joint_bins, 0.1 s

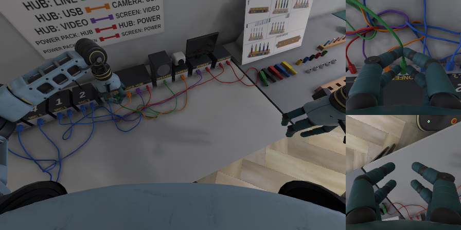R joints 62 111 -58 139 101 -86 -60, 290 -372 191, 1 0 -100, 0 100 0, 27, tips 18 -21 131, 19 22 131, -19 22 131, -19 -22 131. L joints 62 51 -66 99 -106 94 154, 481 242 86, -1 0 -100, -34 94 0, 0, tips 18 4 130, 19 -5 131, -19 -10 130, -19 10 130. Torso joints 668. Base. Head 0 60. Camera 119 0 571, 50 0 -87, 0 -100 0

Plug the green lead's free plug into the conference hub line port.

128 128 128 128 128 128 128 62 128 128 128 128 128 128 128 128 128 128 128 128 126 126 126 124 125 125 128 0 128 128 128 128 128 128 128 128 128 128 128 128 128 128 128 128 128 128
